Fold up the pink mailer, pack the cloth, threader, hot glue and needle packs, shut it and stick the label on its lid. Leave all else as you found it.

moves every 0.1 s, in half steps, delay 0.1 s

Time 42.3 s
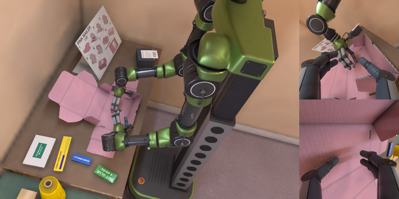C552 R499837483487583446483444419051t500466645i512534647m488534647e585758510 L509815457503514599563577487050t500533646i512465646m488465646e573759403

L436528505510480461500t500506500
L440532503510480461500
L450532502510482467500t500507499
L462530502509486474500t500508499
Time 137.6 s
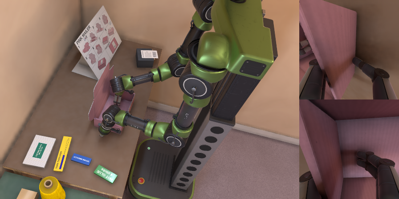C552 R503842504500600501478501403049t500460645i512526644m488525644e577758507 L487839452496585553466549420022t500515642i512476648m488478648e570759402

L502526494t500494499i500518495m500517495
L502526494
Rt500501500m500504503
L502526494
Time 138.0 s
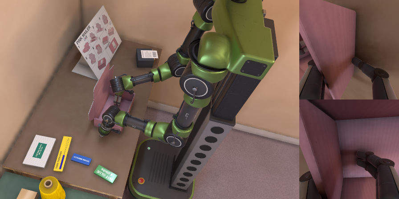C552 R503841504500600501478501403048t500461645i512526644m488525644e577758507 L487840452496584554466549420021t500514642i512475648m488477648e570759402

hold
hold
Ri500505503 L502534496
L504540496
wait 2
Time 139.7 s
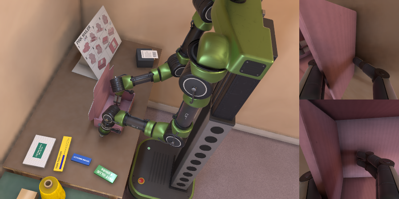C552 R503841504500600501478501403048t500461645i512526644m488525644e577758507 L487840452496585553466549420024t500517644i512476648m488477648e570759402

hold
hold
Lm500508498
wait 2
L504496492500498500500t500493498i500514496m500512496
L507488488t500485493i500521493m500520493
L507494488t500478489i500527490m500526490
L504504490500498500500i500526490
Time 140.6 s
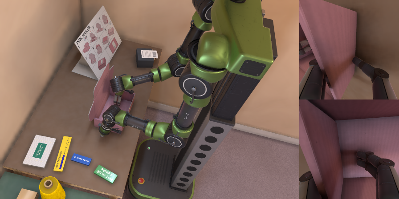C552 R503841504500600501478501402048t500461645i512526644m488525644e577758507 L488839451496585553467549419019t500515643i512478648m488480648e571759402

L500512494t500479490
L500518494
L500522494
L500524494
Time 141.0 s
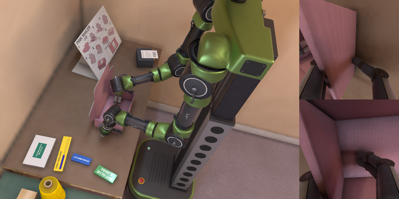C552 R503841504500600501478501402048t500461645i512526644m488525644e577758507 L488840451495585552467548419016t500514642i512480647m488482647e571759401

Ri500508502m500508502 L500526494t500482491i500525490m500523490
L502528494
R504524504
Rt500503500i500507503m500508503
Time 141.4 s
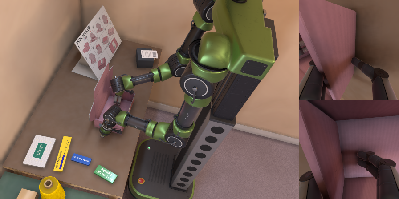C552 R503842504499600501478501403049t500461645i512528643m488527644e577758507 L488840451495585552468548418016t500513642i512480647m488481647e571759402

Ri500508504m500509504
Ri500509504m500510504
Ri500510504m500511504
Ri500510504m500512504
Ri500511504m500513504
Ri500512504m500514504
L502530496
Ri500512504m500515504 L502538496
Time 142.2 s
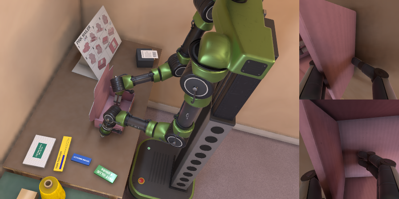C552 R503841505499600501477501403048t500464645i512530645m488529645e577758507 L488840451495585552468548418016t500513641i512480646m488481647e571759402

Ri500513504m500516504 L502540494
Ri500514504m500517503 L502540494
Ri500516504m500519503
Ri500517504m500520503
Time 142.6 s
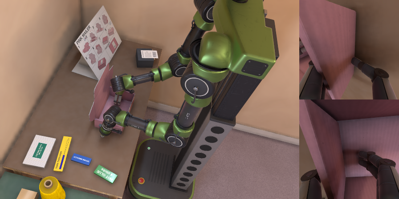C552 R503841505499600501477501403049t500464645i512530645m488529646e577758508 L488840451494585552468548418016t500513641i512479646m488481647e570759402

Ri500517504m500520503
Ri500518504m500521503
Ri500518503m500522502
Ri500519503m500522502
R502526494i500520503m500522502 L502534496t500487495i500520494m500518493
R502514496500500498500m500522502 L504512500500500498500t500496499i500507499m500507499
R500498498496500500500i500521503m500522502 L508492504498498498500t500501500i500499500m500499500
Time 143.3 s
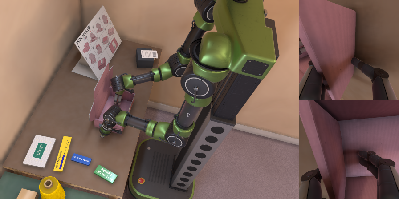C552 R503841505499600501477501403051t500464645i512531646m488532646e577758508 L488840451494585552468548418016t500513641i512479646m488481647e570759402

R500474498i500521502m500521501 L508486506492496496500
R500448498i500518501m500514500 L506486506488496497500m500501500
R502416498i500502499m500490499 L504488506482496497500i500501500
R506400502i500487498m500482499 L506494506478496497500
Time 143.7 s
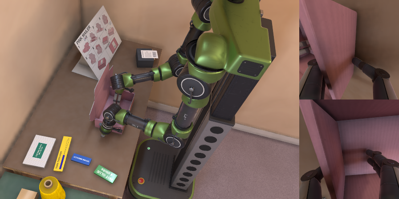C552 R503839505500600498477498403070t500464645i512548649m488553648e580759508 L489839451495587549470546416020t500515641i512477646m488479647e571759401

R509394512t500501500i500484498m500483498 L508500508470496495500t500498499
R509398526 L508506508462496494500m500501499
R510408546i500494499m500496499 L502508508456496494500t500497499
R517422565m500498500 L502508508454496496500m500502499
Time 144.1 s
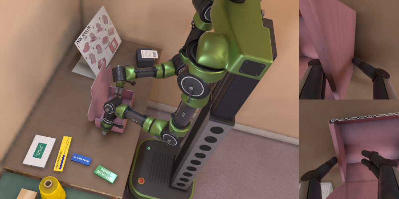C552 R504822506499600499477499403056t500464646i512537647m488536647e584759509 L490839452497594535473532409020t500515641i512478647m488480647e567759404

R522442581 L504508508454498496500
R524460583 L510506506454498498500
R519478563 L510508504458498500500
R512490535 L510508504464500500500t500497499
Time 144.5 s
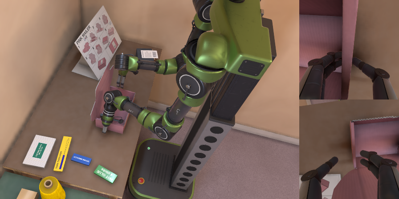C552 R506811517499600499477499403053t500464646i512535647m488534647e588759511 L490840452498599510475509404019t500514641i512478646m488479647e559758411

L508508502476500499500m500503499
L506506500486500499500i500501499
L506506498i500502499m500504500
Lt500496499
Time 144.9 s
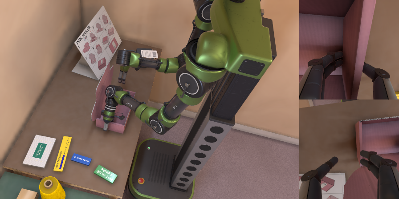C552 R507809522499600499477499403053t500464646i512535647m488534647e590759511 L491840453498600495475494403020t500515641i512477646m488479647e554757416

Lt500505503i500500501m500503499
Lt500504503i500502500m500504499
Lt500500501i500504499m500506498
hold
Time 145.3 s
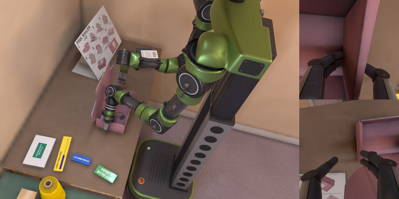C552 R507809522499600499477499403053t500464646i512535647m488534647e590759511 L491840453498600493475493403023t500518644i512478646m488480646e554757417

R502500498 Lt500498500m500503499
Lt500500501i500501500m500502500
R504500498 Li500500501m500501500
Lt500501500
Lt500501500i500499500m500500501
hold
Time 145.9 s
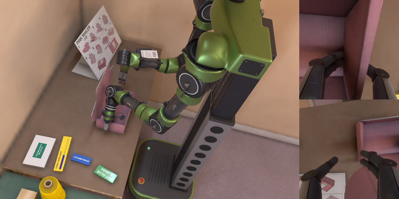C552 R508810522499600499477499403053t500464646i512535647m488534647e590759511 L491841453498600493475493403022t500519645i512480646m488481646e554757417

Lt500501500
L502502496t500495499i500504499m500505499
L506502494500498500500t500486495i500511497m500512496
L510502492500496500500t500478490i500518494m500519493
L512500491t500477489i500518493m500520492
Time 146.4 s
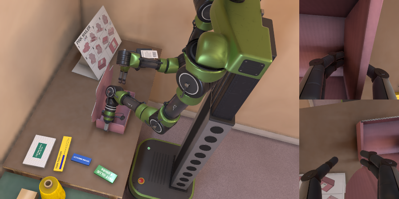C552 R508810522499600499477499403053t500464646i512535647m488534647e590759511 L491841452498600493476493403018t500517644i512481646m488482646e554757416

L512500493500496500500t500477489i500518493m500520492
L510498494500496500500t500484493i500514495m500516494
R502498500 L510498494500496500500
Li500515494
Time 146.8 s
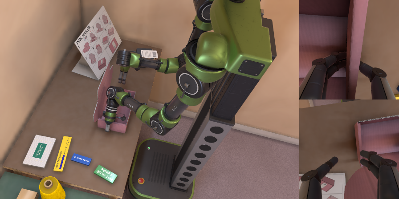C552 R508810522499600499477499403053t500464646i512535647m488534647e590759511 L493841451499600493478493403004t500509641i512488644m488489644e556757415

Lt500483492i500515494m500517493
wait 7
L502498500
hold
hold
L502496500512494501500t500484492m500516493
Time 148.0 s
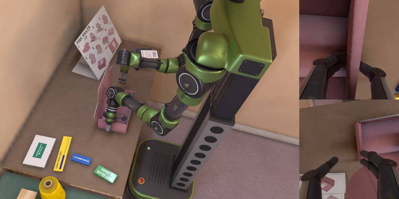C552 R508809522499600499477499403053t500464646i512535647m488534647e590759511 L493841451499600493479493402004t500510642i512488644m488489645e556757415

L502496500526492501500t500485493i500513494m500515493
L502494496540492502500t500486494i500513495m500514494
L504494494544496506500t500487494i500512495
L504494492546500508500t500488495
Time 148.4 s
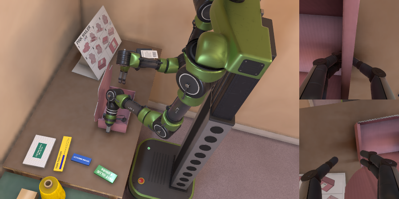C552 R508810522499600499477499403053t500464646i512535647m488534647e590759511 L493840451498600507482507402004t500509642i512488645m488489646e559758411

L504494490547502510500
L504494490547504512500t500490496i500512495
L504494490547506512500
L504494492545506512500
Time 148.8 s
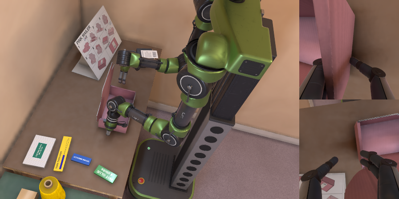C552 R508809522499600499477499403053t500464646i512535647m488534647e590759511 L494839450494595532480530407004t500508642i512487645m488488646e568759403

L504496492541506510500
L504502494528504507500
L502508496516502505500t500492497i500513494m500516492
L502514498
